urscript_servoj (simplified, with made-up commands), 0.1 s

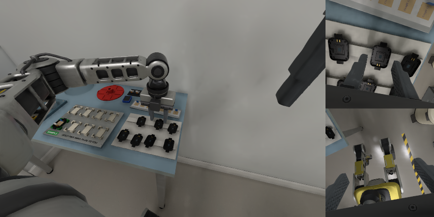R joints 139 34 -88 112 -41 100 -97, 267 -97 334, 0 0 -100, 0 -100 0, 110. L joints 81 49 -83 110 84 -93 72, 416 193 50, 0 0 -100, 19 -98 0, 42. Torso joints 327. Base. Head 25 42. Camera 116 35 407, 67 31 -67, 42 -91 0
right: servoj([2.4245, 0.5994, -1.5424, 1.9495, -0.7153, 1.7526, -1.6959])
right: rq_move(0)
left: servoj([1.4058, 0.8551, -1.4418, 1.9225, 1.4701, -1.6146, 1.2492])
left: rq_move(159)
set_torso([0.327])
set_base([0.000, 0.000, 0.0000])
set_head([0.4370, 0.7348])

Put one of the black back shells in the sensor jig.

left: servoj([1.3953, 0.8528, -1.4462, 1.9238, 1.4585, -1.6048, 1.2553])
set_base([0.000, 0.000, 0.0001])
